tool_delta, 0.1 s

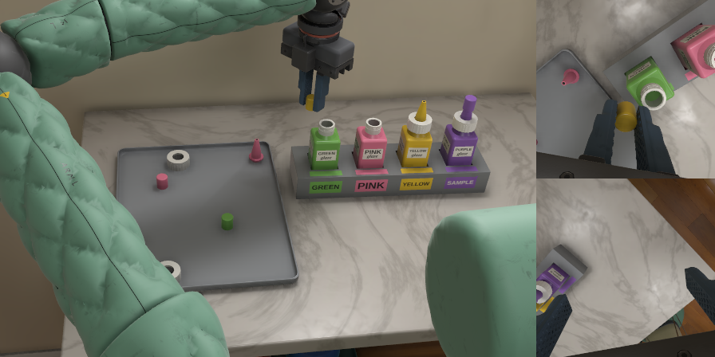R 548 548 973, 0 100 0, 90 0 -43, 110. L 101 663 1003, -1 100 0, 75 0 -66, 18. Camera 829, 3 64 77, 100 -4 0

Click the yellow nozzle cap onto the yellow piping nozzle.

R500500500500500500500 L540544482500500496482
